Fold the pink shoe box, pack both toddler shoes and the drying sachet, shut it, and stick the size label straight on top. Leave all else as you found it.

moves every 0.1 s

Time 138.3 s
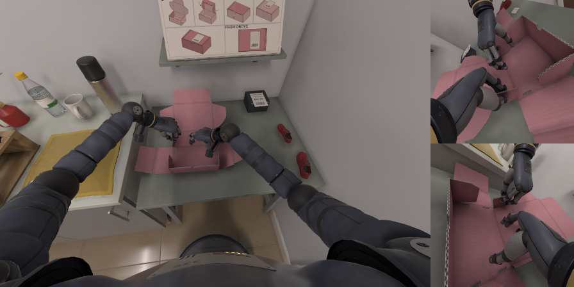C555 R484657354487599508417485554083t515497625i524596626m507596626r490540566l479539560e565621281 L451652364498599513401500484000t515462623i523449625m505448624r490459557l479460552e400599284 E497554

R496520473493500490500
R498519486496500495500
R499520495 Lr500499499l500499500
R500518499
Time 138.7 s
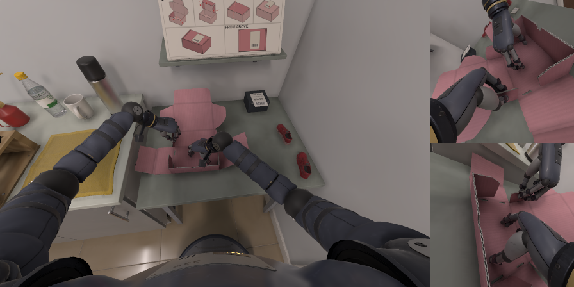C555 R482665344498600500416499555083t515497624i524596626m506594625r490540566l479539560e562622279 L451652364498599513401500484000t515462623i523449625m505448624r490458556l478459551e400599284 E497554

R502517498
Rm500504501
Rt501503500m500505501
hold
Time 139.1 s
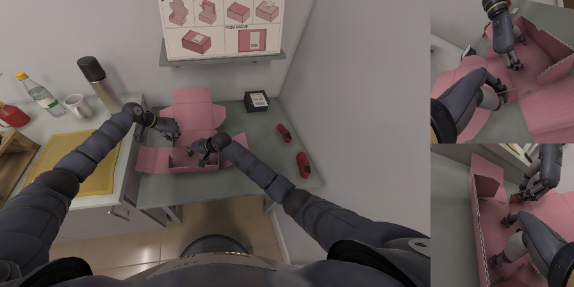C554 R482666345499600501416499555084t514495624i524596626m506593624r490540566l479539560e562622280 L451652364498599513401500484000t515462623i523449625m505448624r490457556l478458551e400599284 E497554

Rt501504501m500507502
Rt501505501
Rm501508502 L500499503500500500500
Rt501505501 L500499504
Rt501506501m501509501
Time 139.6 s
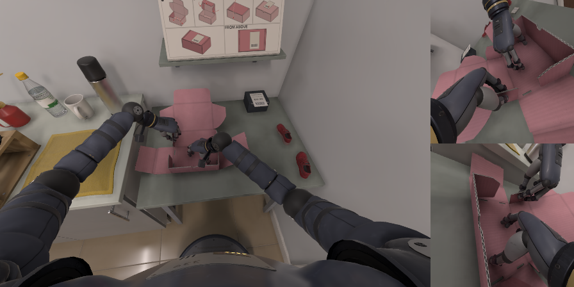C554 R482665345499600501416498555083t515496624i524596626m506593625r490540566l479539560e562623280 L450652365498599514401500484000t515462623i523449625m505448624r490457556l478458551e400599285 E497554

hold
Rm501510501
hold
Rt502506501m501510501 L499499499
Rm501511501 L498499492500501500500
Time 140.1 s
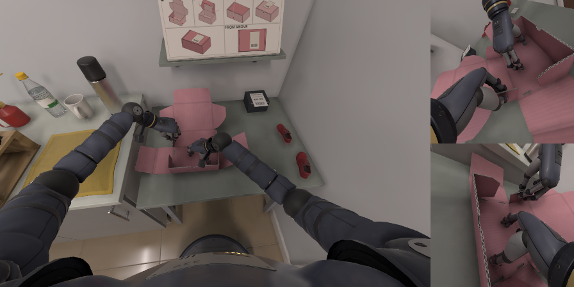C554 R482665345499600501416498555083t515496624i524596626m507594625r490540566l479539560e562623280 L450652364498599514401500485000t515462623i523449625m505448624r490457556l478458551e400599284 E497554

Rt501507501 L497500486
Rm500512502 L498502484498501500500e488499490
Rt501507502m500512501 L499505485496501500500t501483493m500506497
Rm500512501 L500508486494500499500
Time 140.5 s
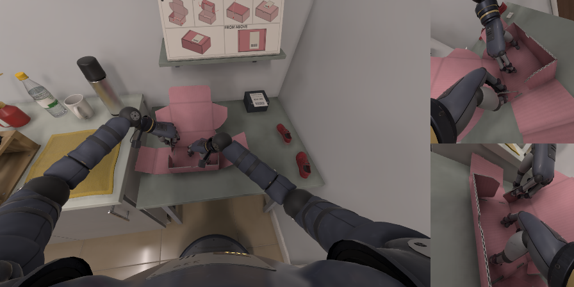C554 R482665345499600501416498555083t515497625i524596626m507595626r490540566l479539560e562623280 L450653357498599511401500486000t513462623i523450625m505448624r490457556l478458551e396599280 E497554

L500510487493500499500
Rt501504501m500507501 L499512489492500499500t504482494
Rt501505500i500498500m500499500r500500499 L499513491492500499500
Rt501510501i500496501m500496500r500500497l501500497 L500513493493500499500
